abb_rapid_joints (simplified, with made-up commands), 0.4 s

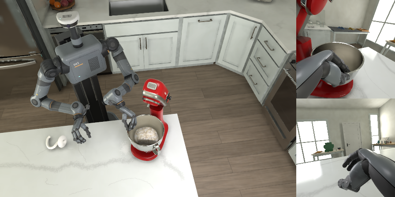R joints -14 35 -30 126 -52 -63 126, 514 -237 1042, 81 14 -57, 42 -81 40, 36, tips 17 21 124, 26 73 124, 6 73 125, -15 74 121. L joints 35 15 -42 103 -12 -85 116, 644 -4 1103, 53 -48 -70, -68 -74 -1, 0, tips 16 -42 122, 24 -54 125, 6 -56 124, -14 -59 120. Torso joints 743. Base. Camera 1341 -314 2255, -54 36 -76, 57 82 -2
T_ROB_R: MoveAbsJ [-13.9,35.0,-30.4,125.6,-52.5,-62.6,126.5], v10, fine, tool0;
T_ROB_R: g_MoveTo 35.7;
T_ROB_R: Set_thumb [16.9,20.8,123.7];
T_ROB_R: Set_index [25.9,72.9,124.4];
T_ROB_R: Set_middle [5.6,73.0,124.6];
T_ROB_R: Set_ring [-15.0,73.5,121.2];
T_ROB_L: MoveAbsJ [35.0,14.6,-42.4,103.3,-11.6,-84.8,115.6], v10, fine, tool0;
T_ROB_L: g_MoveTo 0.0;
T_ROB_L: Set_thumb [15.6,-42.4,122.2];
T_ROB_L: Set_index [24.1,-54.0,125.4];
T_ROB_L: Set_middle [5.6,-56.3,123.9];
T_ROB_L: Set_ring [-13.7,-59.1,119.6];
Set_torso [743.4];
Set_base [0.0,0.0,0.0];

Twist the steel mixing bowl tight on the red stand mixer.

T_ROB_R: MoveAbsJ [-14.0,35.1,-30.4,125.8,-52.6,-62.7,126.5], v10, fine, tool0;
T_ROB_R: g_MoveTo 36.2;
T_ROB_R: Set_thumb [16.6,20.0,123.2];
T_ROB_R: Set_index [26.4,73.0,124.4];
T_ROB_R: Set_middle [5.6,73.2,124.6];
T_ROB_R: Set_ring [-15.2,73.4,121.2];
T_ROB_L: MoveAbsJ [32.1,18.3,-40.8,108.4,-7.2,-80.6,110.3], v60, fine, tool0;
T_ROB_L: Set_thumb [24.5,-83.6,92.7];
T_ROB_L: Set_index [21.1,-22.1,107.1];
T_ROB_L: Set_middle [5.6,-43.0,116.4];
T_ROB_L: Set_ring [-13.1,-57.4,119.0];
Set_base [-0.1,0.0,0.0];
